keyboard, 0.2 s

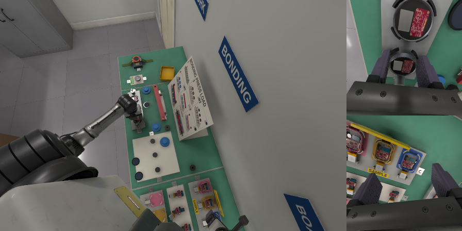R 200 728 -229, 16 98 9, 71 -5 -70, 94. L -236 808 311, 1 100 -2, 98 0 22, 51. Base. Head 41 69. Camera 845, 0 93 36, 100 0 0

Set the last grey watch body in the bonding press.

L> f4 x4
